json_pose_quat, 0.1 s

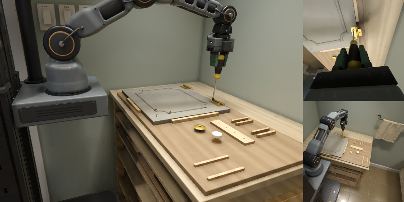R 656 -69 206, -1 0 -100, 100 0 -1, 32. Base. Camera 50 -822 362, 36 87 -33, 93 -37 1
{"arm": {"position": [0.656, -0.069, 0.206], "rotation": [0.006, -0.708, -0.706, 0.003], "gripper": 0.032}, "base": [0.000, 0.000, 0.000]}

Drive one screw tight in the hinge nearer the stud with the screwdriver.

{"arm": {"position": [0.656, -0.069, 0.200], "rotation": [0.005, -0.694, -0.720, 0.002], "gripper": 0.001}}
